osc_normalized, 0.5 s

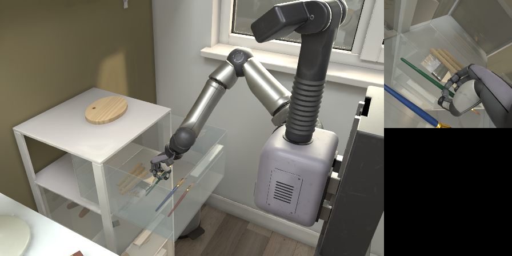R 479 -42 51, -9 13 -99, 99 -5 -10, 0, tips 14 30 90, 16 45 92, 5 37 54, -8 36 48. Camera -49 700 802, 41 -75 -51, -87 -49 1

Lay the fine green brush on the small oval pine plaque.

[0.023, -0.003, 0.718, 0.000, 0.000, 0.000, 0.99, 0.000, 0.000, 0.000, 0.000, 0.000, 0.000, 0.000, 0.000, 0.000, 0.000, 0.000, 0.000]
